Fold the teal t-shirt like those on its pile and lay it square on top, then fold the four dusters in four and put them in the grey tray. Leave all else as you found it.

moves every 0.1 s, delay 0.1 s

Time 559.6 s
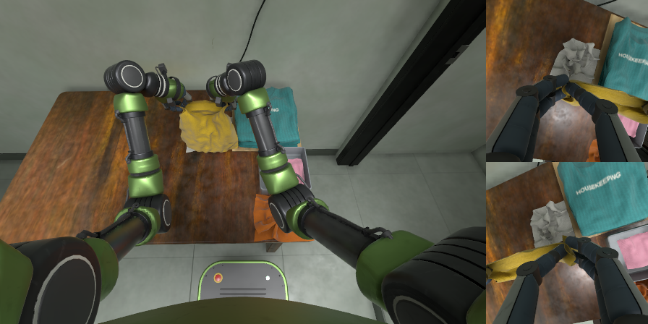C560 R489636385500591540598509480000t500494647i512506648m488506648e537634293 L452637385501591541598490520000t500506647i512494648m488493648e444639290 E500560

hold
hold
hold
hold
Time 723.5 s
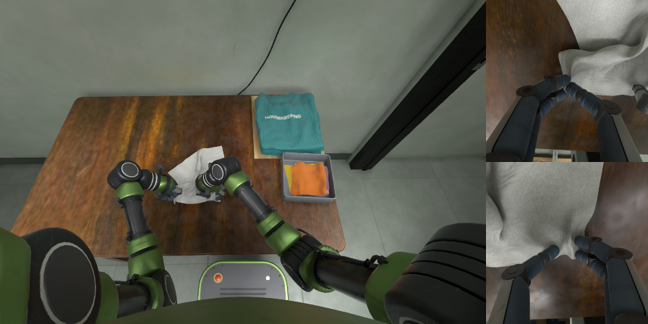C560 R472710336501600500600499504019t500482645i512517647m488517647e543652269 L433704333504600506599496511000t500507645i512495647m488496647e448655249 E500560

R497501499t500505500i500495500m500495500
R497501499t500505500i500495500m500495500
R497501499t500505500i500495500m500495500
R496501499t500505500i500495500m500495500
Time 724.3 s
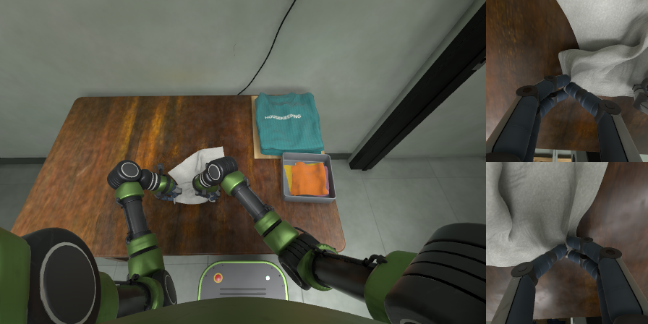C560 R469710336501600500600499504000t500491646i512508647m488507647e542651270 L434704333504600506599496511000t500507645i512495647m488496647e448655249 E500560

Rt500506500i500494500m500494500
R501502499t500502499i500494499m500494499
Rt500505498i500496498m500496498
Rt500510496i500492497m500493497
Rt500514494i500490496m500490496
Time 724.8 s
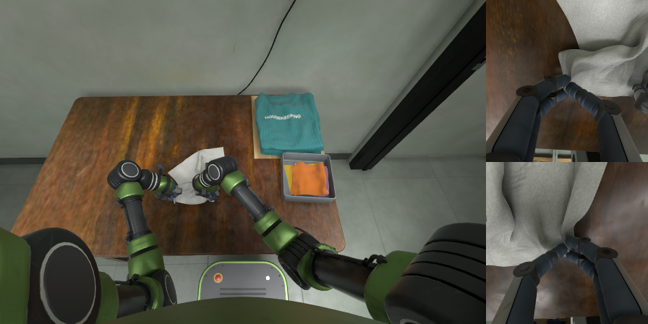C560 R469710336501600500600499504000t500492647i512506648m488505647e542651270 L433704333504600506599496511000t500507645i512495647m488496647e448655249 E500560

Rt500515493i500489495m500489495
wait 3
R502498499500501501500 L501496499
R503493498501502501500 L501492498501499500500
R504485497502504502500 L501486498
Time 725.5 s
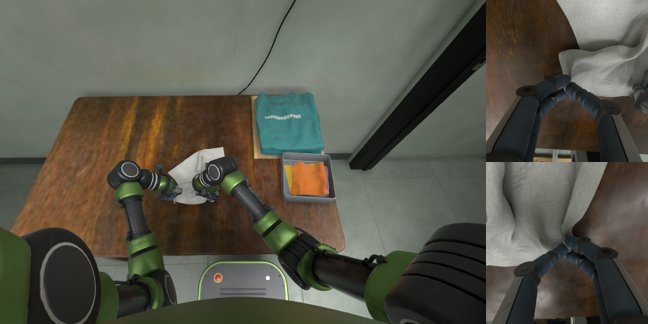C560 R469709336501600500600499504000t500493646i512506647m488504647e542651270 L434704333504600506599496511000t500507645i512495647m488496647e448655249 E500560

R505478496503505502500 L502482496501498500500
R506473495504506503500 L503479496501498500500
R507472494504506503500 L504478495501497499500
R508471494504506503500 L505477494
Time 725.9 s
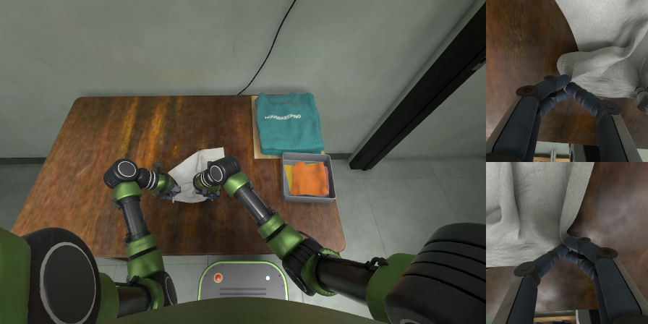C560 R471703335498600504600502498000t500493646i512506647m488504647e544652267 L434698332504600508599496513000t500507645i512495647m488496647e449655248 E500560

R510472493504506503500 L506478493501498499500
R511473493504506502500 L508478493501498499500
R512474491503506502500 L509479492502497499500
R513475490503506502500 L511479492502497499500
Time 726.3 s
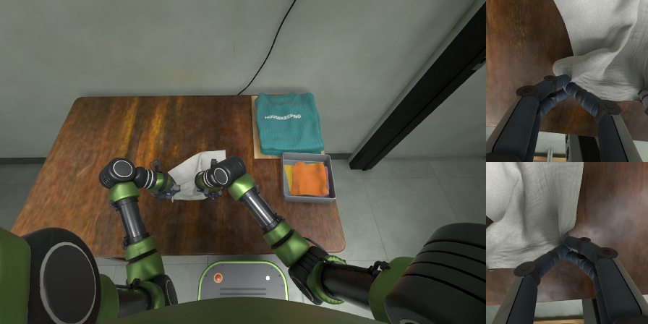C560 R474693333495600508599505491000t500493646i512506647m488504647e549654261 L436691330505599509599494516000t500507645i512495647m488496647e450655245 E500560

R514475489503505502500 L512480491503498499500
R515476488504505502500 L514480490503498499500
R517477487504505501500 L515481489503498499500
R518478486504505501500 L516481489503497499500
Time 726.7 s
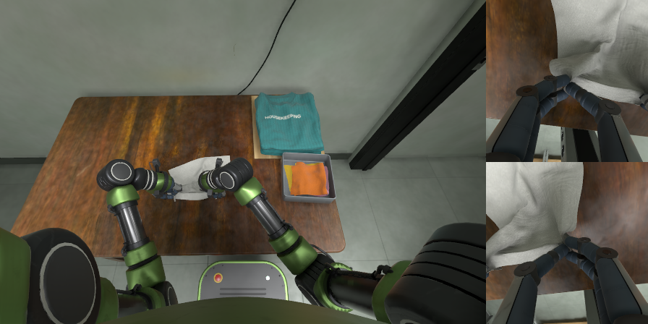C560 R478686329494599513599508486000t500493646i512506647m488504647e553655256 L440684328505599512598493518000t500507645i512495647m488496647e451655241 E500560

R520479485503505501500 L517482488503498498500
R520480485503504501500 L518483488503498498500
R519482486503504501500 L518485488503498498500
R517485487 L516488490503498499500
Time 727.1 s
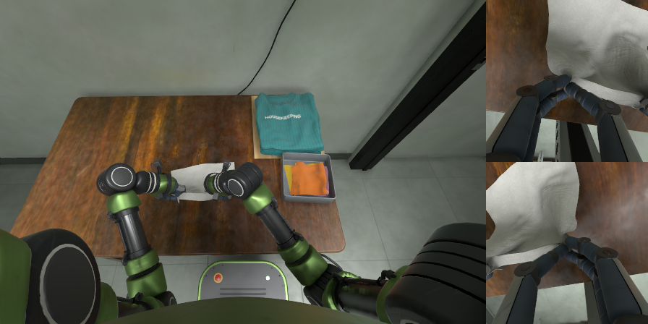C560 R483680326493598516598510482000t500493646i512506647m488504647e557655252 L445680325506599515598491520000t500507645i512495647m488496647e453654238 E500560

R514488490 L513491491
R509493493501501500500 L508494494502499500500
hold
R502499498500501500500
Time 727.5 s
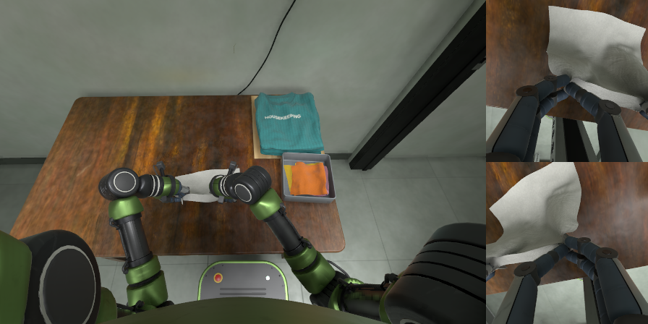C560 R488677323493598518597511480000t500493646i512506647m488504647e560655248 L448677323507598518597490521000t500507645i512495647m488496647e454653233 E500560

hold
hold
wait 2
R500499499 L500499499
R500495499e500496500 L500495499e500496501
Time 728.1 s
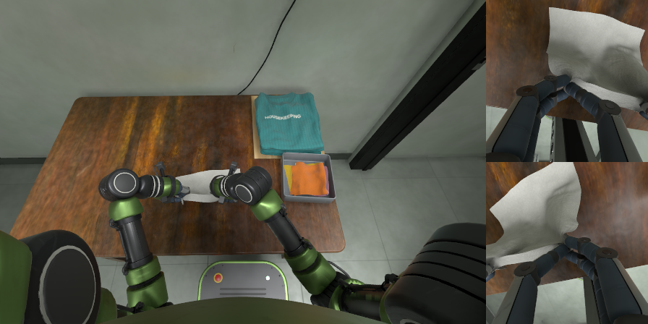C560 R488677323493598518597510479000t500493646i512506647m488504647e560655248 L449677323507598518597489521000t500507645i512495647m488496647e454653232 E500560

R500488499e500489500 L500489499e500489501
R500480499e500481500 L500480499e500481501
R500472499e500475500 L501472499e500476501
R500467499e499472501 L501467499e499473502
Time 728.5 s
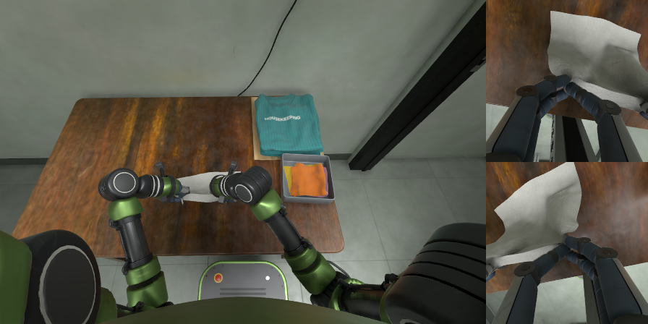C561 R484677318494598518597510477000t500493646i512506647m488504647e555657242 L445677319507598518598489519000t500507645i512495647m488496647e449655229 E500560

R501466499e499471501 L501466499e499472502
R501468499e500471500 L500468499e500472502
R501470499e500471500 L500470499e500472501
R500471499e500472500 L500471499e500472501
